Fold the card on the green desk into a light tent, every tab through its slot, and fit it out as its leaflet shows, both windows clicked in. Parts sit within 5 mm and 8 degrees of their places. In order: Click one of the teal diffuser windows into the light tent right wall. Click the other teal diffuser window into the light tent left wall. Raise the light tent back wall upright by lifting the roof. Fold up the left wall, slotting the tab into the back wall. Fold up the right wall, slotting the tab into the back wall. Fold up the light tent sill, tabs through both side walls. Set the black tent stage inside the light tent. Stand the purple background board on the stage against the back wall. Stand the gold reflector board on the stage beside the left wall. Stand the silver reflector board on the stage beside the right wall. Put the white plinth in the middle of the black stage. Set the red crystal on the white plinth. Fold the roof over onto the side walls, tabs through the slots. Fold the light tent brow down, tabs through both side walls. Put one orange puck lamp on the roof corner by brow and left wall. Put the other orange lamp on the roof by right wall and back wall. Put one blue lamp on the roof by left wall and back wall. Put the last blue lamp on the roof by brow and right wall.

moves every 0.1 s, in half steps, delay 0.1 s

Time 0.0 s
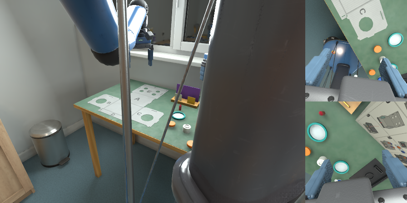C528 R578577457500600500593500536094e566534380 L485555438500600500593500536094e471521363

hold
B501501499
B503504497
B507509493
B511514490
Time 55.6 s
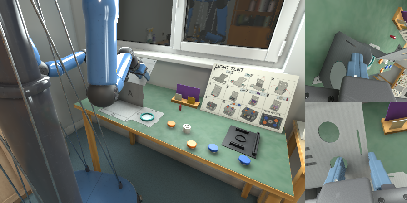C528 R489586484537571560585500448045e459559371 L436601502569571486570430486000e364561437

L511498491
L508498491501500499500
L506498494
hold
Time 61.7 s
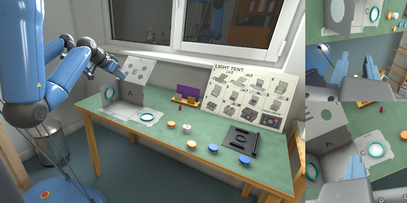C528 R465572443549571550570502428000e416559342 L416579471560573467559432456030e337561428

R518528505496498517500 L516510508511498512500
R532546509493498524500 L524516514517496518500
R541558510492498531500 L531522518522494522500
R549562509494496534500 L534520518525494524500
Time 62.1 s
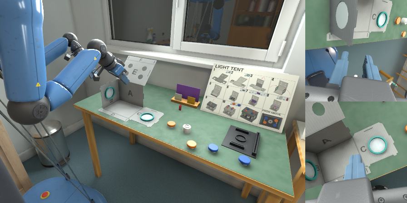C528 R470580445538579547570509429000e414561348 L419582473552582476567443451030e340560429

R553564504496496536500 L532518516524494525500
R555566496499496535500 L529516514525494524500
R560566489500494533500 L524514514526494522500
R561566480500494533500 L522512514528494523500
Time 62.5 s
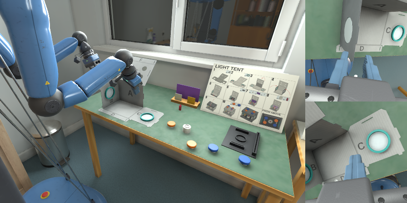C528 R482595445514588546567526431000e417563362 L426586477537593495577466446030e347558430

R560566475501494534500 L522510514527494525500
R559566469504494534500 L522512514525494524500
R557566461505494532500 L518516512523494520500
R553564456505494532500 L516528513517496514500
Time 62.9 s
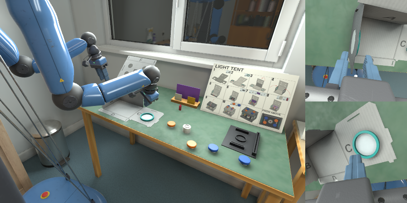C528 R495610439488587549562545435000e430563372 L431589480519597515584492446030e355555430

R550558454507494533500 L511540512511498509500
R545552453508496532500 L507542512
R541546455508498527500 L503536509
R534536463508498524500 L502522504
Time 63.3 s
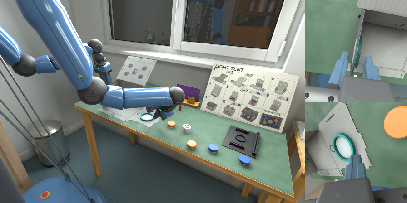C528 R507623428464576554549565442000e454558376 L434598483513597522585500447030e358554430

R524526470505498518500
R512514482503500509500
hold
R500500500
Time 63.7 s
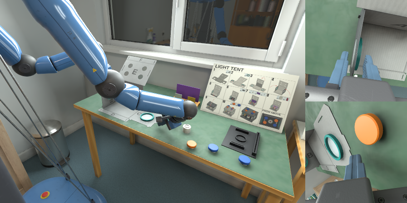C528 R511627424457570557543571445000e464553376 L434599483513597522585500447030e358554430

hold
L499500502500500500470
hold
hold
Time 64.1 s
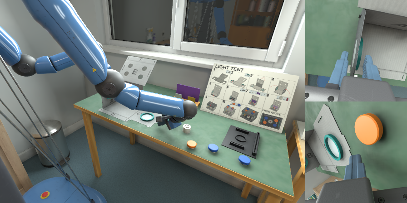C528 R511627424457570556543571445000e464553377 L434599483514597522585500447030e358554430

R498500499
hold
hold
hold
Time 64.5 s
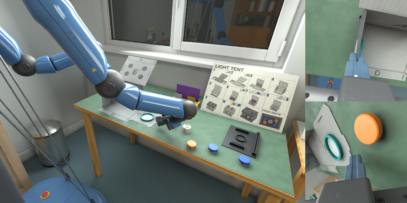C528 R511627424457571556543571444000e464553376 L434599483514597522584500446001e358554430

L500500500
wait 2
L504496508495500504500
L510492514490500508500
L511490519486500510500
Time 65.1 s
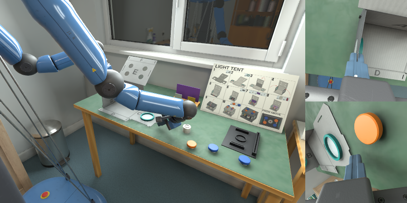C528 R511627424457570556543571444000e464553376 L435598485511598518584500446001e361552433

L513490520483498511500
L513490520483498511500
L513492520483500511500
L511492517486500510500
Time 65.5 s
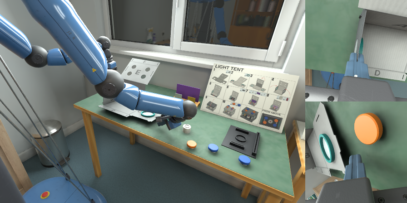C528 R511627424457571556543571444000e464553376 L437596489505600507585500447001e368546439

L508494513490500508500
L504496508494500506500
hold
hold
